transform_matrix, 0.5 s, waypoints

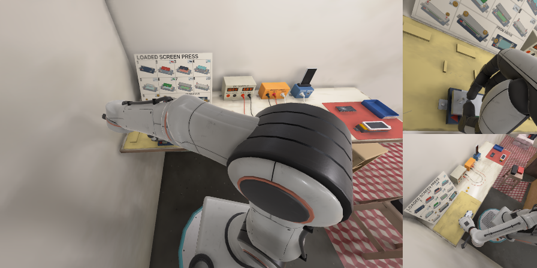R 394 452 57, 1 1 -100, 99 -16 1, 0, tips 25 51 155, 26 80 157, 9 63 93, -14 60 83, -31 58 75. Base. Camera 15 172 588, 62 11 -78, 18 -98 0
matrix: 0.156 0.988 0.007 0.394 0.988 -0.156 0.006 0.452 0.007 0.006 -1.000 0.057; gripper: 0.000; thumb: 0.025 0.051 0.155; index: 0.026 0.080 0.157; middle: 0.009 0.063 0.093; ring: -0.014 0.060 0.083; little: -0.031 0.058 0.075
base: 0.000 0.000 0.000

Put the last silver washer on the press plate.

matrix: 0.156 0.988 0.006 0.396 0.988 -0.156 0.006 0.452 0.007 0.005 -1.000 0.056; gripper: 0.001; thumb: 0.025 0.054 0.153; index: 0.027 0.076 0.154; middle: 0.009 0.063 0.094; ring: -0.014 0.059 0.083; little: -0.030 0.058 0.076
base: 0.001 0.000 0.000
